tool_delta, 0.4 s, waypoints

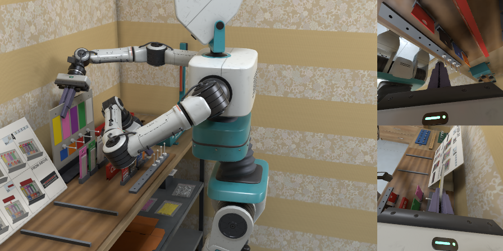R -480 572 1682, -21 71 -67, -96 -1 29, 6. L -151 721 1676, 45 82 36, -60 -2 80, 3. Base. Camera 1623, 0 34 94, 100 -1 0

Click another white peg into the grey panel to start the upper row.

R492501508502500500494 L517521434497533525497 B500500500
